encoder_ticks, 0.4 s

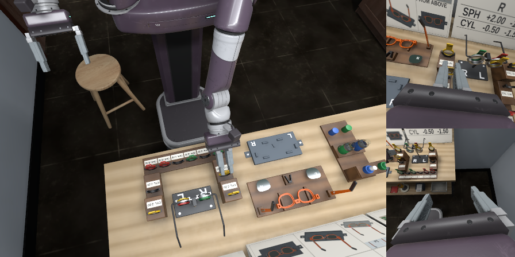R joints 89 -5 38 139 84 43 1, 216 -362 323, 68 0 -73, 11 -99 11, 94. L joints -28 37 82 35 44 -31 158, 563 14 136, 80 -1 -61, -2 -100 0, 17. Torso joints 857. Base. Camera 673 -118 782, -38 9 -92, 23 97 0
3059,1997,2485,3634,3007,2540,2059,94,1731,2472,2977,2450,2545,1691,3846,17,857,0,0,2048

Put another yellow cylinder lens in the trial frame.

3059,1996,2485,3634,3007,2540,2059,94,1673,2514,2818,2495,2725,1714,3697,8,857,0,0,2048
